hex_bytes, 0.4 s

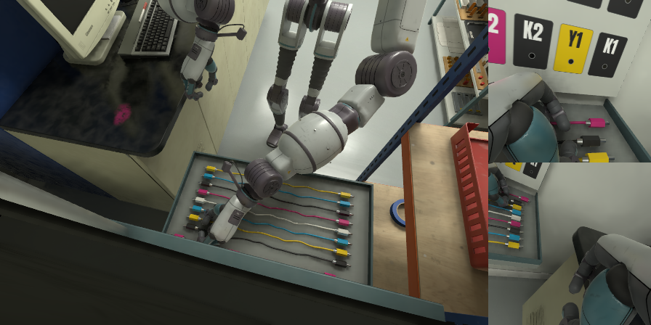R -176 585 574, -2 100 3, -70 1 -71, 6, tips 24 39 133, 27 77 135, 8 54 93. L -181 727 159, -71 70 2, 13 11 99, 6, tips 24 -39 133, 27 -77 135, 8 -55 93. Base. Camera 1539, -7 88 46, 100 7 0

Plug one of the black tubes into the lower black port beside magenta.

800800800800800800F238008008008008008008008008007B17FE8968278067F3F2A800800800800800800800800800800800800
